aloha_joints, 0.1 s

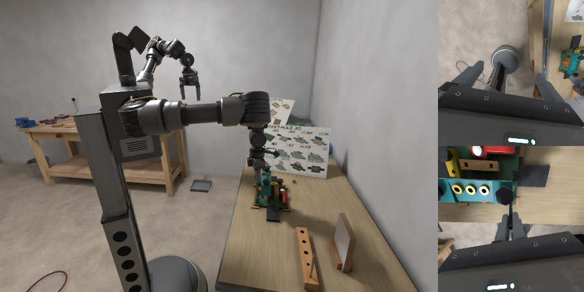R joints 95 26 -116 95 -66 2 -5, 535 -224 159, 0 -1 -100, -29 -96 1, 9. L joints 149 41 -112 133 -73 44 -145, 358 261 489, 1 0 -100, 57 -82 0, 110. Torso joints 886. Base. Camera 100 -1005 691, 29 88 -37, 94 -33 -5
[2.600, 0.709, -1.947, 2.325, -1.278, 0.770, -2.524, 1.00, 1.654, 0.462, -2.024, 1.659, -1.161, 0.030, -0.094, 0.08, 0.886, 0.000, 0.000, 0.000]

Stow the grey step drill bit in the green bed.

[2.598, 0.706, -1.949, 2.319, -1.280, 0.768, -2.528, 1.00, 1.648, 0.465, -2.026, 1.650, -1.150, 0.024, -0.105, 0.00, 0.886, 0.000, 0.000, 0.000]
